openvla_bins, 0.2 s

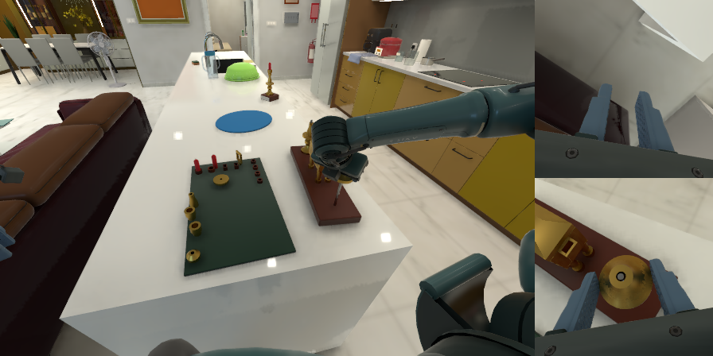R 201 -15 555, 43 27 86, 76 40 -51, 54. L -522 137 416, -1 79 61, 59 50 -63, 27. Base. Head -22 38. Camera 486, 0 -79 -62

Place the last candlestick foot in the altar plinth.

128 149 145 128 128 128 102 128 128 128 128 128 128 62 128 128 128 128 128
